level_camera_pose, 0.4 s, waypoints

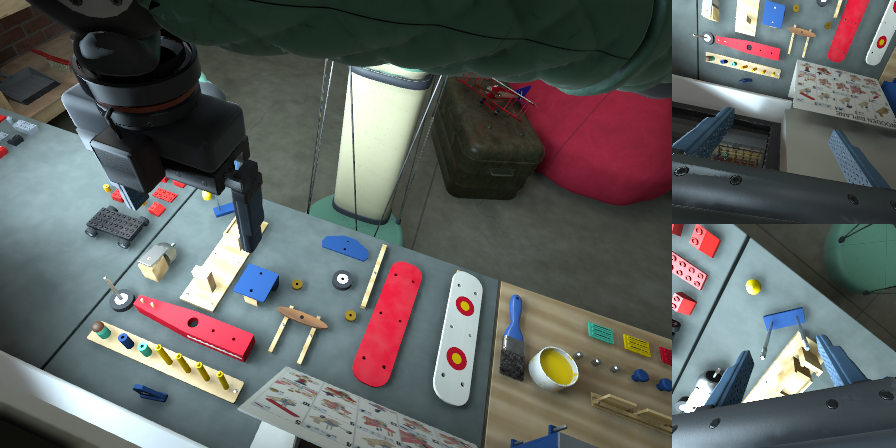R -237 707 703, 0 100 0, 88 0 47, 74. L -108 275 218, 0 100 0, 94 0 -35, 110. Base. Camera 854, 7 78 62, 100 -9 0
R441677426500600500588500547074 L473569305500600500594500465110 B500500500

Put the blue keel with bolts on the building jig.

R441685426500600500589500546074
